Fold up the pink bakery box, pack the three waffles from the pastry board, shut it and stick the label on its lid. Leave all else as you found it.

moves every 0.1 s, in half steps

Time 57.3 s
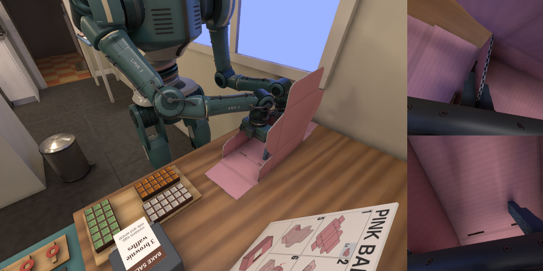C538 R543630391501600501562501421110e470568371 L585630409531593479445500417003e520589477

R480464480499484504500
R462456464498488500500
R437474449496496499500
R423490444496500497500
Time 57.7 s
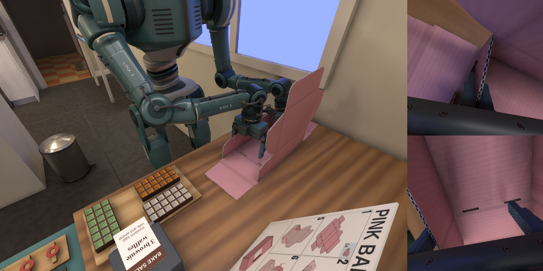C538 R533623384502600497568496426110e461570361 L585630409531593479445500417003e520590478

R429496447497500495486
R471500450500500492500
R519502455505500485474
R558500477508502479500
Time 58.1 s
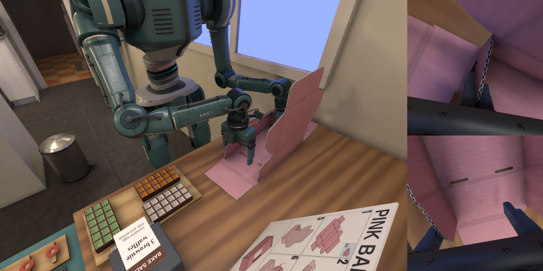C538 R526622373511599497567491426091e448571353 L585630409531593479445500417003e520589478

R577500503511502478481
R583500533515500476500
R568502540519500477500
R509498508525500478500
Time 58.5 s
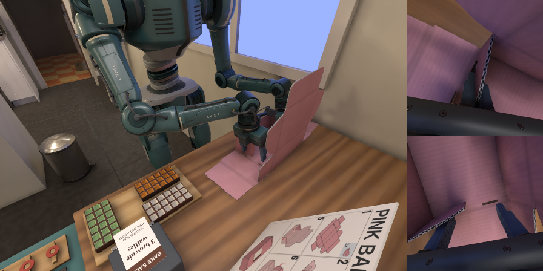C538 R541622377527596508565488425072e453572357 L585630409531593479445500417003e520589478

R452494466529500479512
R430494441529500477500
R437492435527500475523
R448492435525500474500
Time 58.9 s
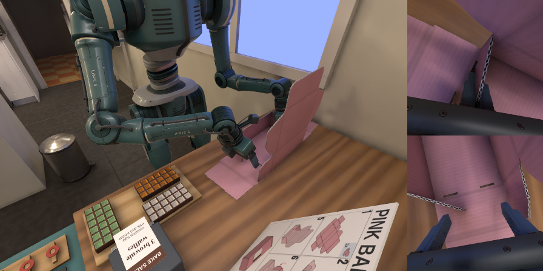C538 R529619367544586527563492423092e430574350 L585630409531593479445500417003e520589478

R462494435523500476517
R497498442515500485500
R531502455
R554502494
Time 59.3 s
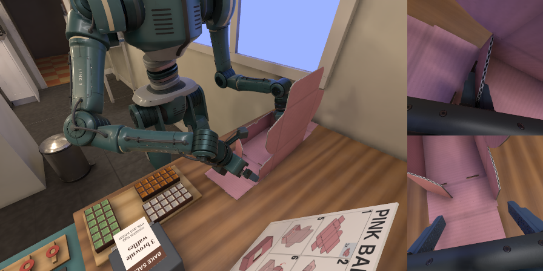C538 R527618355554576536562492422109e423572347 L585630409531593479444500417003e520589478

R556504537
R522510565
R490512573497500504489
R505514568489500512500
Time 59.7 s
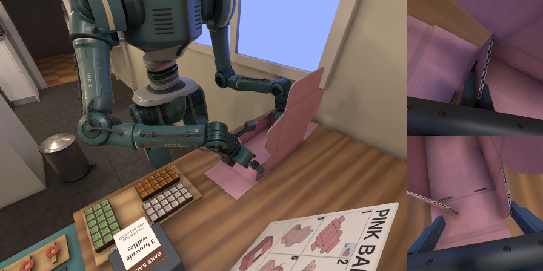C538 R531619367553577535562493422110e427575351 L585630409531593479445500417003e520589478

R539514559480500520474
R557516552476498528500
R558516546476498530490
R558514548476498528500
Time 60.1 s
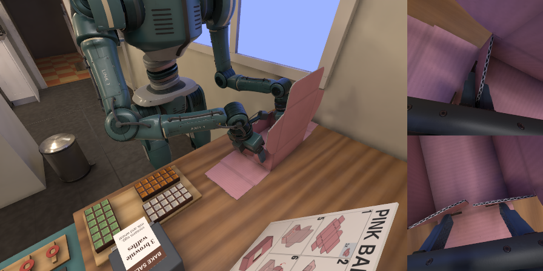C538 R540622378538590521564492423082e445574355 L585630409531593480445500417003e520589478

R557510544475498526528
R553506541474500528500
R546502536477500526500
R529500520485500515500
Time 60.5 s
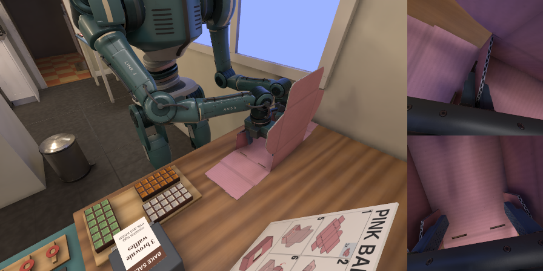C538 R551623387519598504566491425102e468568366 L585630409531593480445500417003e520589478

hold
hold
hold
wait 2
R502460498494500501490
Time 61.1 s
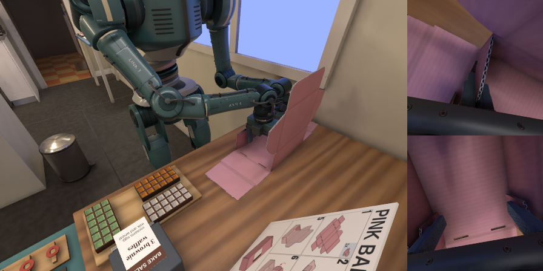C538 R551623388516599502566491425107e470567367 L585630409531593480445500416003e520589478

R493420495485504503490
R472410486479512504460
R454432477479522504460
R446464465490540500460
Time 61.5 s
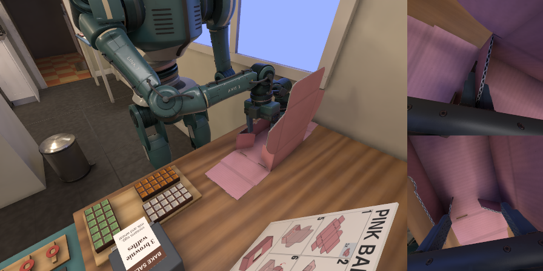C538 R545606386514598488559482422083e469565363 L585630409531593479445500417003e520589478

R442492452503558496460
R439504447507566495460e438530476
R439508447509568494460
R443512446509568494460
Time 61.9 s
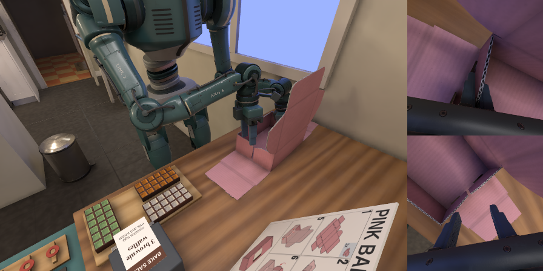C538 R533605376512598486523483404051e456571358 L585630409531593479445500417003e520589478

R445518446509566496460
R444528442510564500462
R441540435511562504500
R444548434513560507500
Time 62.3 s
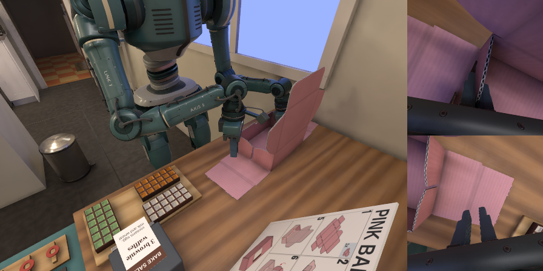C538 R518611362508599490467493406011e442577357 L585630409531593479445500417003e520589478

R446552434513560509500
R446552434513560509500
R451548439511556506500
R471532462507534504500
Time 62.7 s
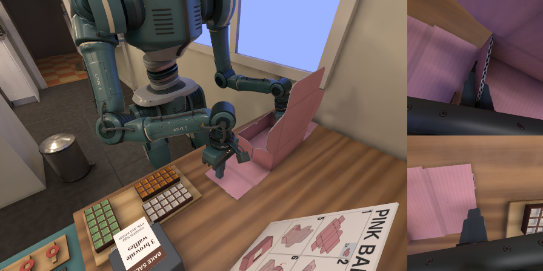C538 R506621348500600499429499429000e433579358 L585630409531593479445500417003e520589478

hold
hold
hold
hold
